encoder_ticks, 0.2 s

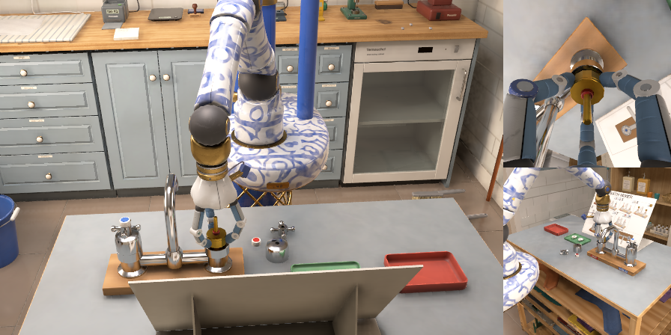R joints 15 33 0 93 0 54 -30, 542 -125 942, 1 0 -100, 97 26 1, 34, tips 0 -25 145, 22 13 145, -22 13 146. Torso joints 531. Base. Camera 1412 -102 1616, -86 5 -51, 6 100 -1
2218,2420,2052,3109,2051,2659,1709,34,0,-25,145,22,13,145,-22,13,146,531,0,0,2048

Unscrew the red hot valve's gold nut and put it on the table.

2219,2420,2053,3108,2050,2660,1704,19,0,4,129,-13,-7,119,14,-9,118,531,0,0,2048
